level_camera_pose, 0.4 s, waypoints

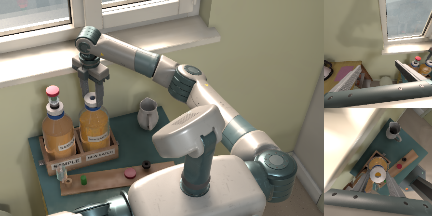R -182 1321 1314, 0 100 0, 78 0 -63, 56. L -511 973 940, -43 59 69, 87 5 49, 128. Base. Camera 1598, 3 72 69, 100 -5 0
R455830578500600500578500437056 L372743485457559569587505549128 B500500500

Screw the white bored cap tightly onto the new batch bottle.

R455835578500600501547501412045 L372743485457559568587505549128
